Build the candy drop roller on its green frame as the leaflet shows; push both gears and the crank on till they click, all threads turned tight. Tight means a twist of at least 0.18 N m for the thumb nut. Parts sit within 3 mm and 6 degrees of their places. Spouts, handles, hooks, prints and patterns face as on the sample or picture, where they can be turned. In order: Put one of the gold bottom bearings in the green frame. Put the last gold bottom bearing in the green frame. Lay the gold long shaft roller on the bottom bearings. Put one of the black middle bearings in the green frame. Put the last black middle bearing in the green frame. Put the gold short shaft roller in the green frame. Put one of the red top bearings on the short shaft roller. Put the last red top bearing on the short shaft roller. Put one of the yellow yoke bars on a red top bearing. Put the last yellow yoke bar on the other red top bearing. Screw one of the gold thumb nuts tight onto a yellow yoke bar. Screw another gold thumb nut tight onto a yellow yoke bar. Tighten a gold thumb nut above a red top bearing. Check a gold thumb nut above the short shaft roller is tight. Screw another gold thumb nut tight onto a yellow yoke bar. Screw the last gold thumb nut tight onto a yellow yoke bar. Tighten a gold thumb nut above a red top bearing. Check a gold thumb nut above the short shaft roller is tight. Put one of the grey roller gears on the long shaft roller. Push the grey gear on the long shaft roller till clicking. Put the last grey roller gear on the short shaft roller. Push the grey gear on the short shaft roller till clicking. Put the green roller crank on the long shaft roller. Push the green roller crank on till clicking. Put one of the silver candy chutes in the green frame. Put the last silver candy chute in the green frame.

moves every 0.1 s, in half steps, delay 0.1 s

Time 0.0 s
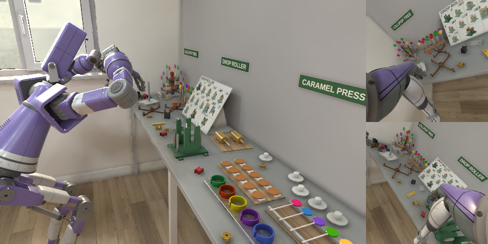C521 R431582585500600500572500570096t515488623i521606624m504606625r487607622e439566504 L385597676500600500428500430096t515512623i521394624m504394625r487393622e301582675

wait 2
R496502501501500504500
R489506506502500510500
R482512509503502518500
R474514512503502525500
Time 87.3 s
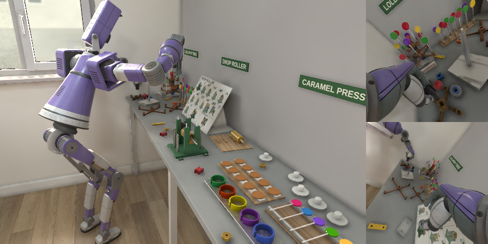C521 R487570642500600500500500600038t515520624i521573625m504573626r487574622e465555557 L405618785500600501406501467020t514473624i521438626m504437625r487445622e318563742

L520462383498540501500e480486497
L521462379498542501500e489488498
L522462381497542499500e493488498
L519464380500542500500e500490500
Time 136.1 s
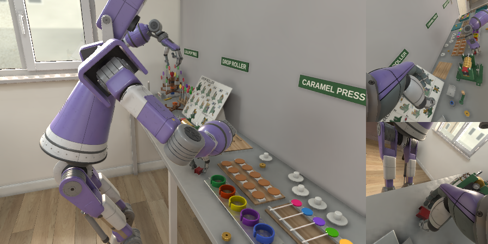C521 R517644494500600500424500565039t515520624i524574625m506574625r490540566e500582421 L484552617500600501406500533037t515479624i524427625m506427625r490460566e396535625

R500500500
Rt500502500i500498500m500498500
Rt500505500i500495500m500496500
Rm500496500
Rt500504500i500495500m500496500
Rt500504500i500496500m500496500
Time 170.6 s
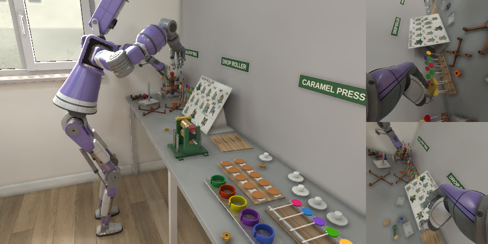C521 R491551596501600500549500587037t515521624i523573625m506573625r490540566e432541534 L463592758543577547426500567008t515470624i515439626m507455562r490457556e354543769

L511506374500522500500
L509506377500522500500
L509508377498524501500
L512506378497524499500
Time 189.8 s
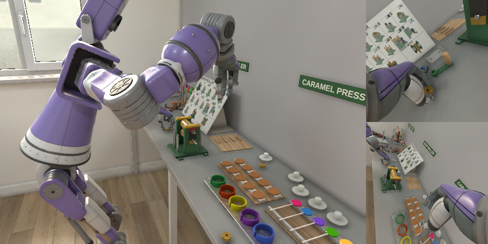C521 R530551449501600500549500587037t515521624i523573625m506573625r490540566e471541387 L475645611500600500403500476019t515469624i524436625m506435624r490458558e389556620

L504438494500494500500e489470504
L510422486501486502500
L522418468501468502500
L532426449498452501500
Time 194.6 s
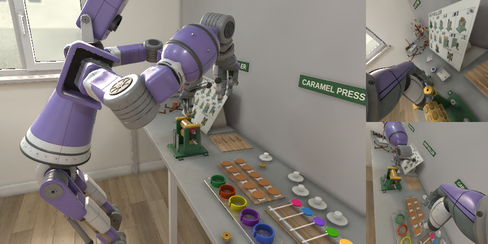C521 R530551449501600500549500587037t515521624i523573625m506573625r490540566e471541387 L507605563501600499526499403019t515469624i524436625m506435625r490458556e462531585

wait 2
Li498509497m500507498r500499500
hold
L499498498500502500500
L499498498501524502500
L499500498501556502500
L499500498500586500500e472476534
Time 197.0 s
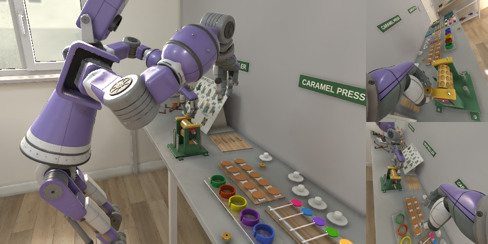C521 R530551449501600500549500587037t515521624i523573625m506573625r490540566e471541387 L506605563500600500425500566019t515469624i524436625m506435625r490457556e428531614

L501502502500600500500
L503500501500614500500
L503500501498616501500
L503500501500616500500e594514431
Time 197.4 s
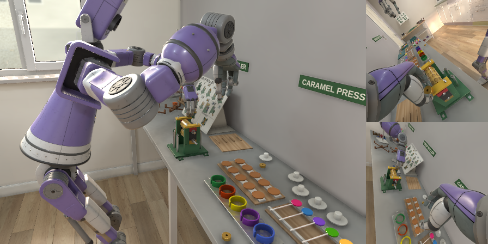C521 R530551449501600500549500587037t515521624i523573625m506573625r490540566e471541387 L506605564500600500482500598019t515469624i524436625m506435625r490457556e437542610

L504500500500616500500
L504500499502612499500e584494417
L504500499502600499500
L502500499502574499500
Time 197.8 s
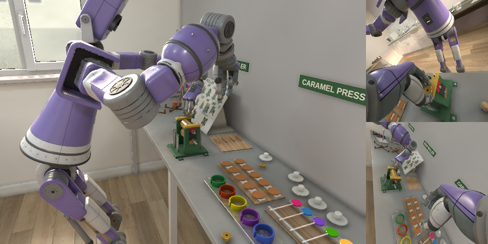C521 R530551449501600500549500587037t515521624i523573625m506573625r490540566e471541387 L507606563500600499559501581018t515470624i524436625m506436625r490457556e455545595

L502500499503538501500
hold
L502500499504502499500
hold
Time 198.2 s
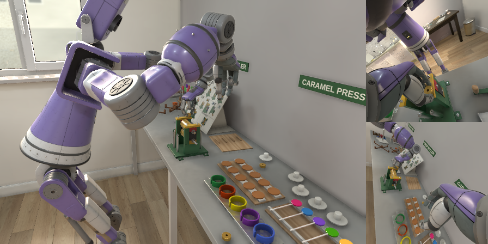C521 R530551449501600500549500587037t515521624i523573625m506573625r490540566e471541387 L507605563499600499582502557018t516470624i524436625m506436625r490457556e461545587

hold
L499500498502498499500t499491498i499505499m500504499
L499498498502494499500t500499500i500501500m500501500
L499498498502492499500t500501500i500499500m500499500e498490505
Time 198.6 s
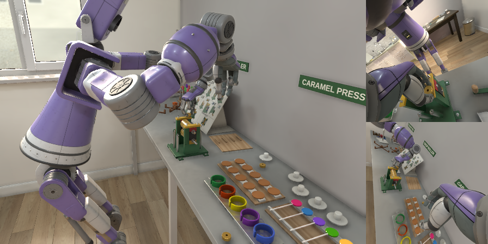C521 R530551449501600500549500587037t515521624i523573625m506573625r490540566e471541387 L507605563499600499582501557019t516470624i524436625m506436625r490457556e460544588

L499498498502488499500i500498500m500498500
L499494498502466499500t500501500i500497500m500497500
L500492500500438500500t500501500i500497500m500497500
L499486503500408500500t500504499i500496500m500495500r500501503e441490569
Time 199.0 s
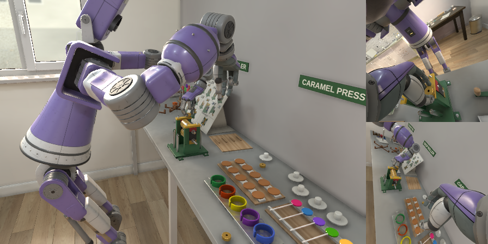C521 R530551449501600500549500587037t515521624i523573625m506573625r490540566e471541387 L507605563500600500575500567024t516473625i524434625m506434625r490457556e459543590

L497486503500388500500t499505499r500503506e419482581
L499488503502376499500t499504500i500498500r500503507e405480583
L498494501500376500500t500501500i500499500m501499500r500501505e403478573
L498500501499382498500i500499500r500500504
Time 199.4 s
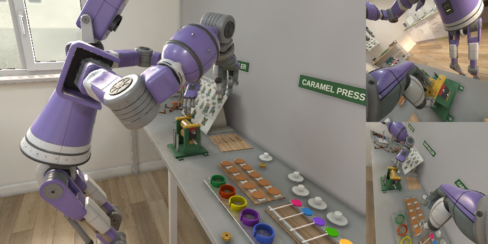C521 R530551449501600500549500587037t515521624i523573625m506573625r490540566e471541387 L507602563499600501512499599033t515478624i524430625m506429625r490460562e444540605

L498500501499392498500
L500496500499408498500e449456523
L501498497499422498500r500500501e474438505
L499500498499434498500
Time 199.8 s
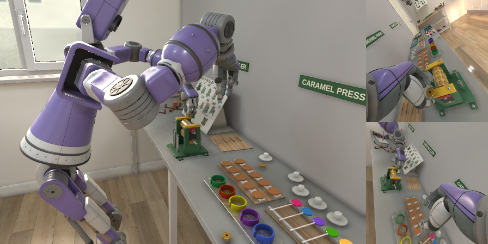C521 R530551449501600500549500587037t515521624i523573625m506573625r490540566e471541387 L506602563499600501440499580034t515478624i524429625m507429625r490460565e430534614

L499500498500438500500e489470500
L497504499498436501500e491512505
L500500500500432500500e491532510
L501500502500424500500
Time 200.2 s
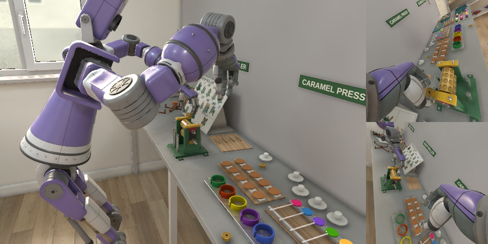C521 R530551449501600500549500587037t515521624i523573625m506573625r490540566e471541387 L506602563499600500411499545034t515478624i524429625m507429625r490460566e428527614

L503496501501412497500
L504500499501402497500
L504500499500390500500e570508463
L502500499500378500500
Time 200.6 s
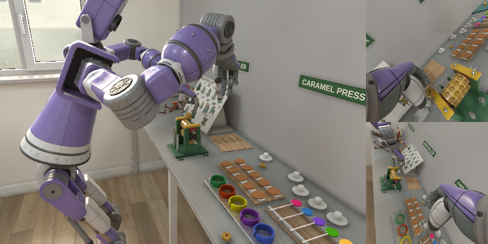C521 R530551449501600500549500587037t515521624i523573625m506573625r490540566e471541387 L506602563499600500401499488034t515478624i524429625m507429625r490460566e431533613

L503498501502376499500e593506435
L502502499503376501500
L502508499503376501500e585516423
L499518498501378502500e575502421
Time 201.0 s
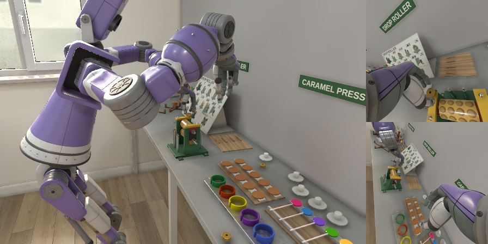C521 R530551449501600500549500587037t515521624i523573625m506573625r490540566e471541387 L507602563500600499444500417034t515478624i524429625m507429625r490460566e448535601

L499518498501390502500e561478424
L499512498501408502500e546470434
L500506500503446501500e524480461
hold
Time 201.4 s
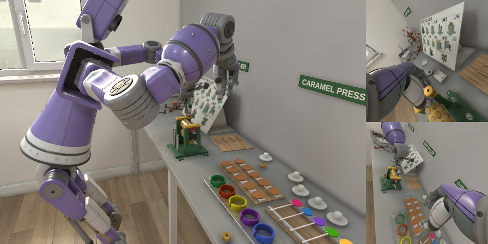C521 R530551449501600500549500587037t515521624i523573625m506573625r490540566e471541387 L507605563500600500517500401034t515478624i524429625m507429625r490460566e461533587

hold
hold
L500500500500504500500t500498500i500503500m500503500
L500500500499506498500t500492500i500508500m500505500
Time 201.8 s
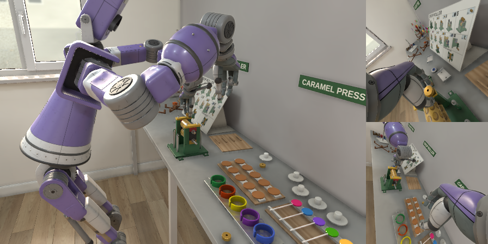C521 R530551449501600500549500587037t515521624i523573625m506573625r490540566e471541387 L506606563500600500526500403034t515478624i524429625m507429625r490460566e462532585

L501500502499508498500t500491500i500504500m500505500
L498500501498512501500t500497500i500505500m500505500
L498500501500532500500t500501500i500501500m500501500
L501500502500556500500t500495498i499504499m500503498r500500499
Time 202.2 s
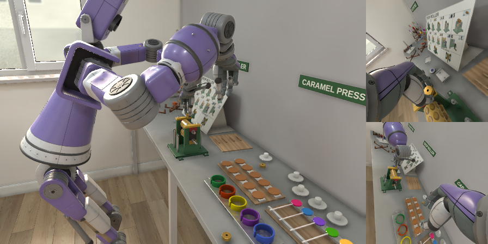C521 R530551449501600500549500587037t515521624i523573625m506573625r490540566e471541387 L506605563500600500520500402022t516472624i524434625m507434625r490460566e461531586

L500500500500584500500t501486496i499506498m499505497r500500497e467472538
L500500500500602500500t501482495i499508498m499507497
L500498500500614500500i499507498r500500497e443470558
L500498500500616500500i499508498m500507498r500500497
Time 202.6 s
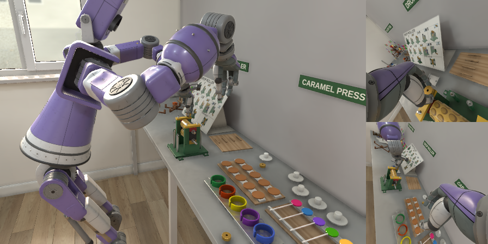C521 R530551449501600500549500587037t515521624i523573625m506573625r490540566e471541387 L506606563500600500467500405019t516470624i524436625m506436624r490460564e455527593

L499500503499614498500t500484495e422486566
L498500501497614499500r500500497
L500500500498614501500e417512559
L500500500500612500500r500499497
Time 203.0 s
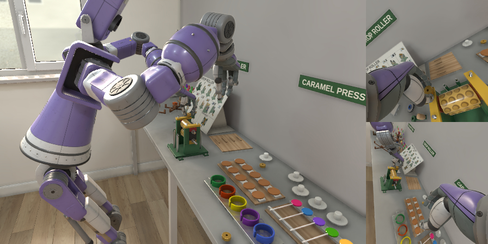C521 R530551449501600500549500587037t515521624i523573625m506573625r490540566e471541387 L506606563500600500409500459019t516470624i524436625m506436625r490460560e440524606

L499500503500602500500e447508530
L498500501498586501500
L500500500497568499500m500508497r500499498e489496504
L503500501499554498500e492516507
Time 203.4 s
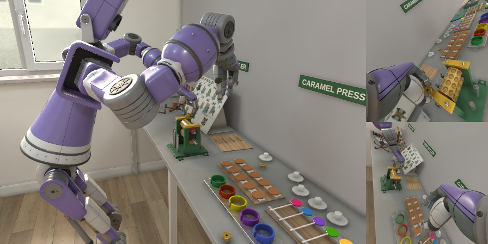C521 R530551449501600500549500587037t515521624i523573625m506573625r490540566e471541387 L506606563499600500404499529019t515469624i524436625m506435625r490459557e430525612

L503500501500548500500e492538512
L501500502500548500500
L502500499500560500500e500554506
L500500500500574500500
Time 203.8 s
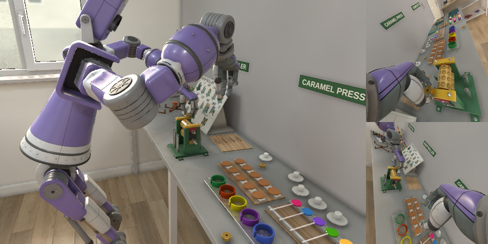C521 R530551449501600500549500587037t515521624i523573625m506573625r490540566e471541387 L506606563500600500420500561019t515470624i524436625m506436625r490458556e429530614

L500500500500590500500
L500500500500604500500
L500500500500614500500
L502500499500618500500e588520439
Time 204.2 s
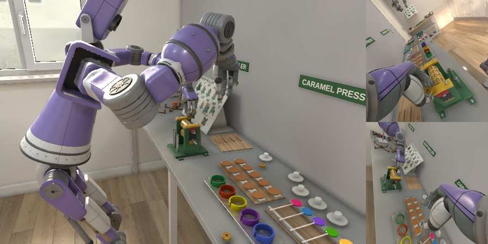C521 R530551449501600500549500587037t515521624i523573625m506573625r490540566e471541387 L506606563500600500468500595019t516470624i524436625m506436625r490458556e435541611

L500500500500618500500
L499500498502616499500e588502422
L499500498502606499500e576492423
L499498498502594499500
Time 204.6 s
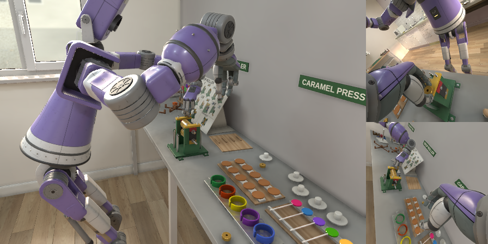C521 R530551449501600500549500587037t515521624i523573625m506573625r490540566e471541387 L507606563500600499547501588019t515470624i524437625m506436625r490458556e452545598

L500498500502564499500
L500500500503530501500
Lt499483495m500506498r500499500
hold
